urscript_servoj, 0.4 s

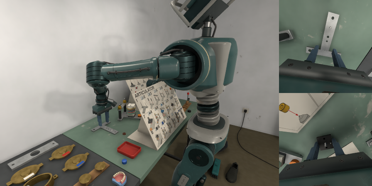R joints 69 39 -102 105 -115 71 101, 387 -147 12, 0 -1 -100, -47 -88 1, 43. L joints 85 32 -115 78 -88 62 -136, 517 205 42, -1 0 -100, 3 100 0, 45. Torso joints 488. Base. Camera -141 768 510, 54 -78 -32, -82 -57 -1
servoj([1.1966, 0.6752, -1.7819, 1.8383, -1.9990, 1.2456, 1.7642]) # right
rq_move(156) # right
servoj([1.4833, 0.5657, -2.0110, 1.3549, -1.5347, 1.0862, -2.3730]) # left
rq_move(151) # left
set_torso([0.488])
set_base([0.000, 0.000, 0.0000])

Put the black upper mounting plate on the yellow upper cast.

servoj([1.2636, 0.6683, -1.7587, 1.8782, -1.9316, 1.3031, 1.6298]) # right
rq_move(179) # right
servoj([1.4828, 0.5658, -2.0109, 1.3540, -1.5343, 1.0859, -2.3741]) # left
set_base([0.000, 0.000, 0.0001])
